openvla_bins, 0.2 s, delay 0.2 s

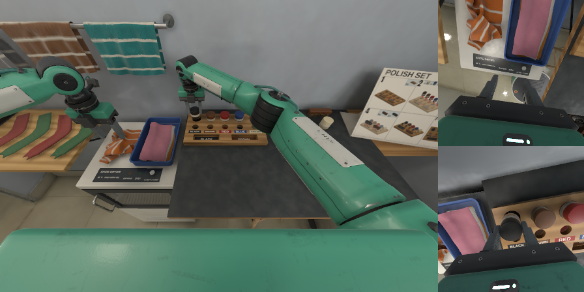R -121 -174 727, 0 62 79, 100 0 0, 45. L -379 -40 515, -1 61 79, 100 0 0, 58. Base. Head 0 52. Camera 1392, 0 -61 -79

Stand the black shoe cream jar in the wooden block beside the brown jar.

128 128 128 128 128 128 92 128 128 128 128 128 128 134 128 128 128 128 128
